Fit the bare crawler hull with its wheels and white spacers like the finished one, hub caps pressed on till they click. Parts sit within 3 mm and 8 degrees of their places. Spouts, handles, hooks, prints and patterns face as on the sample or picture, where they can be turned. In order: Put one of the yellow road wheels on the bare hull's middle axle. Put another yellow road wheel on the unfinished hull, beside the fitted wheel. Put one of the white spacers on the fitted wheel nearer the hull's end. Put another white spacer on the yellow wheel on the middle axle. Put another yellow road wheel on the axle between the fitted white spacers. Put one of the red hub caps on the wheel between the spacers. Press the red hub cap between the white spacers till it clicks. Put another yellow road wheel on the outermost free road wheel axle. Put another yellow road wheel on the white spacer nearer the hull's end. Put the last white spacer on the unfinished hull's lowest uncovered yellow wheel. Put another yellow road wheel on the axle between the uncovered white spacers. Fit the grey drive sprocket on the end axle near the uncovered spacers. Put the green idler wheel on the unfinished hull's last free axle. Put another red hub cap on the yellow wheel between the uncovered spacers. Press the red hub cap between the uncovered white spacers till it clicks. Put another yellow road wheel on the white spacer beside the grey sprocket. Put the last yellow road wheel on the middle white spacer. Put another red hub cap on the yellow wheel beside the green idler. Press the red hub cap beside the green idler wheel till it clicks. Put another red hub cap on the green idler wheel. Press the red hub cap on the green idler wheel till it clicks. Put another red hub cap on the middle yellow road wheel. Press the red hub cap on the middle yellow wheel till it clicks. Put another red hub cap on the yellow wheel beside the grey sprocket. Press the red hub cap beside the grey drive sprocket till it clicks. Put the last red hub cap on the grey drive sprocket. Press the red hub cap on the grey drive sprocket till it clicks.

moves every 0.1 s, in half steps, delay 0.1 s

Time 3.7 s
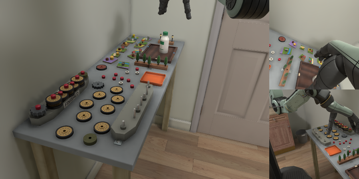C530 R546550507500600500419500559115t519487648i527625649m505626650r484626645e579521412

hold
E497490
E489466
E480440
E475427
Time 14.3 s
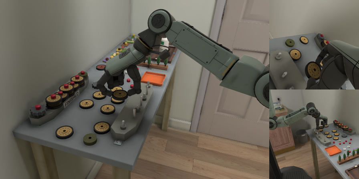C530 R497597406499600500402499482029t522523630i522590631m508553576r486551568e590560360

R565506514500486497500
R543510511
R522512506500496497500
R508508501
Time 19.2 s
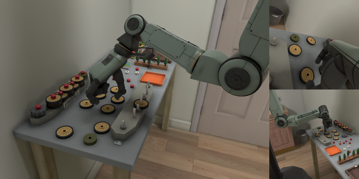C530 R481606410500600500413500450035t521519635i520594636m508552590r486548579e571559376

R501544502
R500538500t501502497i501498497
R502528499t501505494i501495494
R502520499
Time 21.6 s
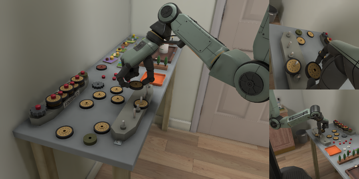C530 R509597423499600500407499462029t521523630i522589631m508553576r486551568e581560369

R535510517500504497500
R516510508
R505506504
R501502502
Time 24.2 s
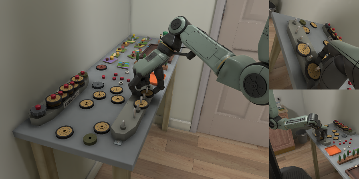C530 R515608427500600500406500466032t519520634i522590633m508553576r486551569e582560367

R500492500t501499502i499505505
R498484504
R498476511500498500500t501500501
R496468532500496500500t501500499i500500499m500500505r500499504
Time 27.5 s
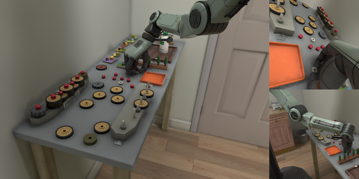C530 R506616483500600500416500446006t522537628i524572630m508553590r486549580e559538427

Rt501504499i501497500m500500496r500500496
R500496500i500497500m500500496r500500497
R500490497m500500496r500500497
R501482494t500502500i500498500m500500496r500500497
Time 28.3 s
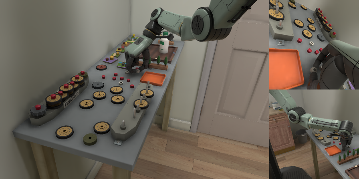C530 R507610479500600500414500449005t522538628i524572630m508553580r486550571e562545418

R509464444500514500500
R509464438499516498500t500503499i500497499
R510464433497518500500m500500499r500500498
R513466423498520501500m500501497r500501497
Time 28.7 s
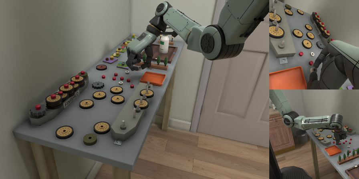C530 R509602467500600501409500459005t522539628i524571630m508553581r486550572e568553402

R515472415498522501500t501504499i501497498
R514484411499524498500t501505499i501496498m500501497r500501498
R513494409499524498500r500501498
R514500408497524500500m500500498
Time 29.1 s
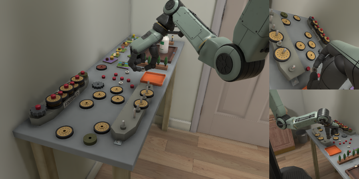C530 R512597448500600501403500476004t522539629i524571630m508554577r486551569e576559381

R515502415498522501500
R511504427498518501500
R509508444500514500500
R505510466500508500500
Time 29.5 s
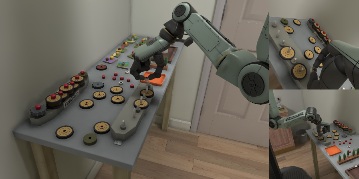C530 R515597430500600500400500491004t522539629i524571630m508554576r486552568e584560363

R504510485498504501500t501503498
R501506494t501503499i500497499
Rt501502499i500498500m500500502r500499502
Rm500500504r500499503
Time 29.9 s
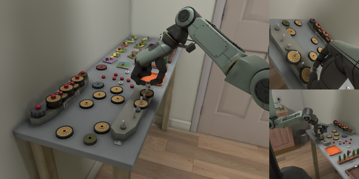C530 R515599427499600500400499494004t522539629i524571630m508554576r486552568e586560360

Rm500499504r500499504
Rm500499504r500499503
R500502503
R498506504
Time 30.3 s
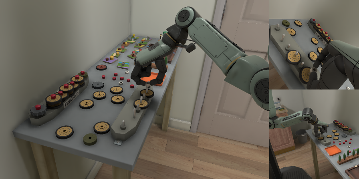C530 R515599427499600500400499494004t523539629i524572631m508553581r486550572e586560360

R498510501
R500514500
R500516500
R500516500
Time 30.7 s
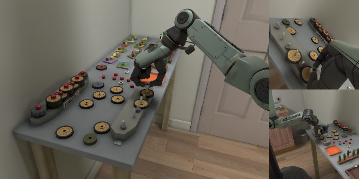C530 R515602428499600500400499494004t523539629i524572631m508552582r486550572e586560360

R500516500
R500516500
R500514500
R500512500t500501500i500498499
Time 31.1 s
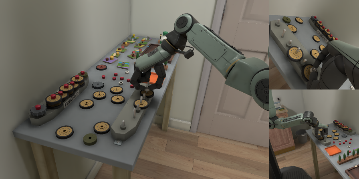C530 R515605428499600500400499494004t523539629i524572631m508552582r486550572e586560360

R500508500t500501500i500499500
R500504500t500499500i500501500
R500502500
Rt500499500i500502500
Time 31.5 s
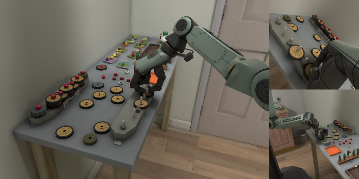C530 R515607428499600500400499494005t522538629i524572631m508552582r486550572e586560360

Rt500499500
Rt500496500i499505500
Ri499505500
Ri499505500
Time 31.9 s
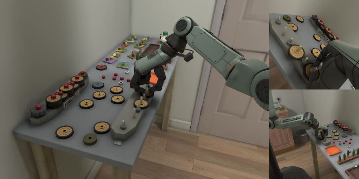C530 R515607428499600500400499494009t522536629i524575630m508552582r486550572e586560359

Rt500501500
hold
Rt500501500i500501501
R500496500i500500501
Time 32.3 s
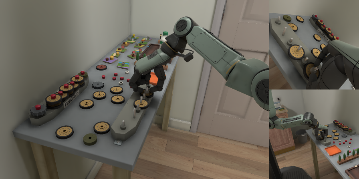C530 R515607428499600500400499494011t522535629i523578630m508552582r486550572e586560359

R500490500
R500482503m500500502r500499502
R497478510m500500505r500499504
R488478531i500499499m500500506r500499506
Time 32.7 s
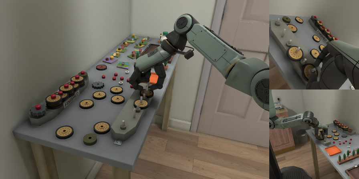C530 R515604428499600500400499494011t522535629i523578631m508552583r486549573e586560360

R478480558m500500505
R472488580r500500503
R467496596m500500502r500500502
R464498603
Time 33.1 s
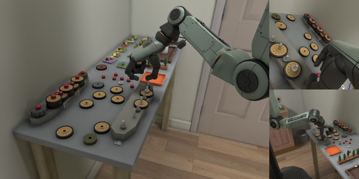C530 R510601442500600500400500494011t522535629i523578630m508552588r486549579e580560371

R465498600502502499500
R465498600
R465500600
R466508599
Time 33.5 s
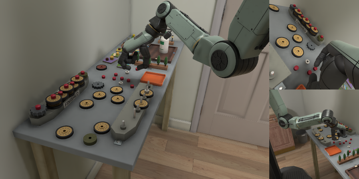C530 R502601465500600500400500495011t522535629i523578630m508552589r486549580e570556392

R469518592
R476524569
R485524543
R493516520
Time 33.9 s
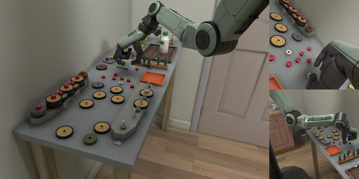C530 R496605484500600499400500495011t522535629i523578630m508552589r486549580e561547412

hold
hold
R499522498
R499542498
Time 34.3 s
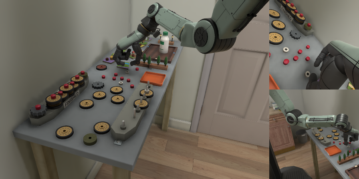C530 R495608484500600500400500495011t522535629i523578630m508552589r486549580e561547413

R499544498
R500536500t500501500i500498500
R500524500t500505500i501495500
R500514500
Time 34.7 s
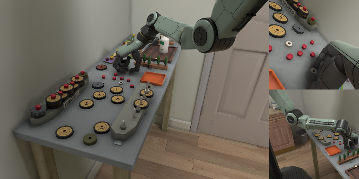C530 R495616484500600500400500495009t522536629i524576631m508552589r486549580e561547413

Ri501495500
Ri500496501
R502504499t500498499i500499500
Rt500500498i500498499m500500498r500500498
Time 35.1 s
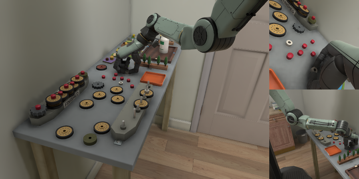C530 R495616484500600500400500495005t522538629i524572631m508552589r486549580e561547414

Rt500502497i500498498m500499496r500500496
hold
R502496499t501504499i501497499m500500496r500500496
R502490499m500500496r500500497
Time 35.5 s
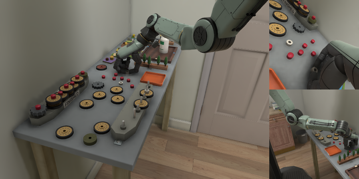C530 R495616484500600500400500495004t522539627i524571629m508552585r486549576e561547413

R501484494m500500496r500500497
R502478486m500500496r500501497
R506466468500496500500i500496499m500500496r500501497
R509454448500494500500m500500496r500501497
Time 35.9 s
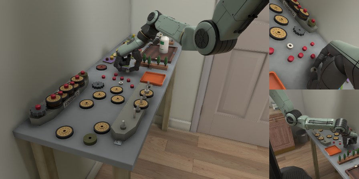C530 R496612482500600501400500495003t523539628i525571630m508552581r486549572e562548411

R512448429498494501500
R515448415497494500500m500501498r500501497
R517454411499492498500
R517464411499492498500
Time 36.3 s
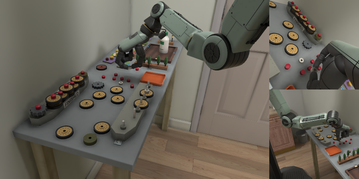C530 R499600463500600501401500489003t523539628i524571630m508553577r486551568e568555395

R517480408497492500500t500504499m500502499r500501499
R517492408497492500500
R517498411497492500500
R517500411497492500500
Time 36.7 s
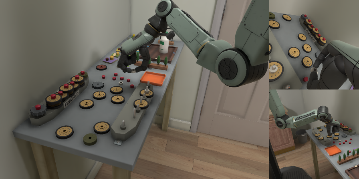C530 R502597446500600501401500484004t523539628i524571630m508554576r486551567e572558384

R517500411498492501500
R517500411498492501500
R517500411497492500500
R516502414497492500500
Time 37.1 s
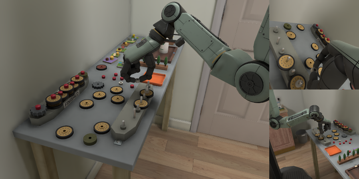C530 R507597424500600501403500478004t522539628i524571630m508554576r486552567e582560366

R514504425
R511508440500496500500
R506510461500496500500
R503510480
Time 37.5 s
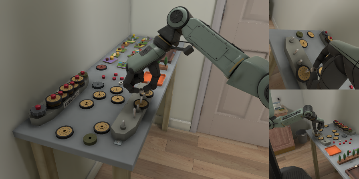C530 R509598410500600501403500474004t522539628i524571630m508554576r486552567e590559357

R502506493
hold
hold
R500502500
R498506501
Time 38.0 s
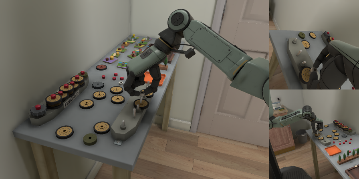C530 R509599409500600500403500474004t522539628i524571630m508554576r486552567e590559356

R498510501
R500514500t500503500i501495498
R502516499
R500516500
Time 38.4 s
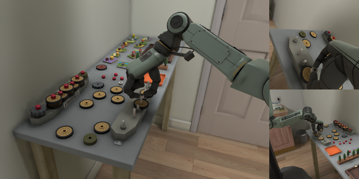C530 R509602409500600500403500474005t522539629i524571630m508554576r486552567e591559356

R500516500
R501516502
R501514502
R500512500t500503499i500497499
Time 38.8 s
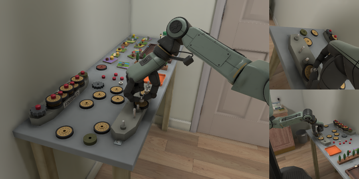C530 R509605409500600500403500474005t522539629i524570630m508554576r486552567e591559356

R500510500t500501500i500499500
R500506500t500499500i500501500
R500502500
Rt500499500i500501500
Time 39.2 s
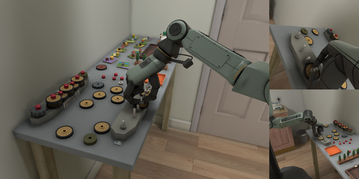C530 R509607409500600500403500474006t522538629i524572630m508554576r486552567e591559356

Rt500499500i500501500
Rt500496500i500503500
Rt500494501i499505500
Rt500496500i499505500
Rt500499500
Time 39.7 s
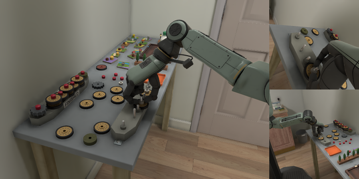C530 R509607409500600500403500474011t522535629i524574630m508554576r486552567e591559356

hold
R500496500t500501500
R500490500t500499500i500503500m500499502r500499502
R500484503t500496500i499506500m500499506r500498506
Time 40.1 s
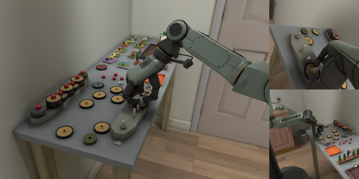C530 R509606409500600500403500474013t522534629i523577630m508554576r486552567e591559356

R496478505t500492501i499508500m500500507r500497508
R487470519499502498500t500490501i499510500m500500507r500498508
R474464536499506498500t498489505i498510505m499500507r500499506
R461470556500510500500t497492505i498508506m499499506r500500504
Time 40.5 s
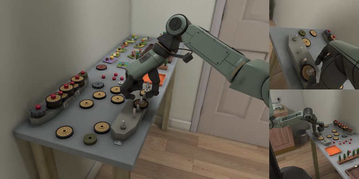C530 R508602411500600500403500475024t522527630i522585630m508554583r486548575e589560358

R450482571500514500500
R446496579500516500500m500499502
R445506580500514500500r500500501
R448518578501514502500
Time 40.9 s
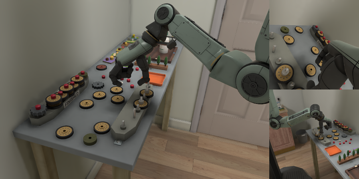C530 R496598428501600500401500485035t519519635i520594636m508552589r486548579e576560374

R452530573501514502500t502500500
R463532554501510502500
R476528535501506502500t501500500
R489518515503504500500
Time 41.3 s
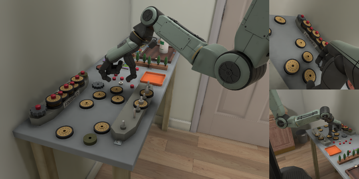C530 R487604442500600499400500494035t521519635i520594636m508552589r486548580e569558383

hold
hold
hold
R500524503
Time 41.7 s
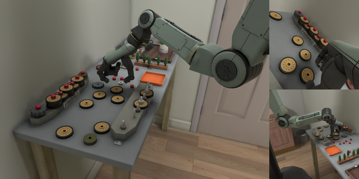C530 R486605443500600500400500495035t521519635i520594636m508552589r486548580e569558383

R500544503
R500546500
R502538499t501502497i501498497
R502530499t501505494i501495494
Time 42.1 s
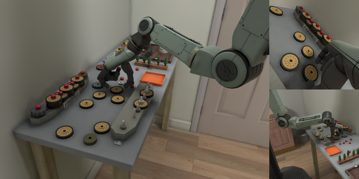C530 R486613444500600500400500495035t520519635i521594636m508552589r486548580e569558383

R500520500
Rt501504497i501495498
R500510497t500499502i500499501
Rt500501503i500497501m500500498r500500498
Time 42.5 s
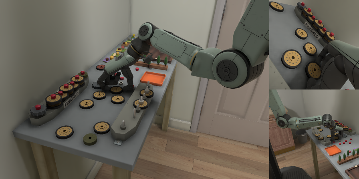C530 R486616444500600500400500495029t521523629i522590630m508552589r486548580e569558383

Rt499503502i500495500m500500496r500500496
R502510499
R502510499t500504499i501494498m500500496r500500496
R502504499m500500496r500500497
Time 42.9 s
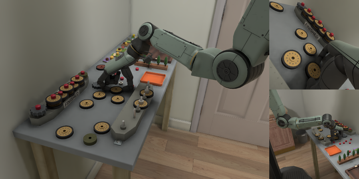C530 R486616444500600501400500495029t521523631i522590631m508552586r486548576e569558383

R502498499
R506486495m500500496r500501497
R512472489
R524458475t500505499m501500496r500501497
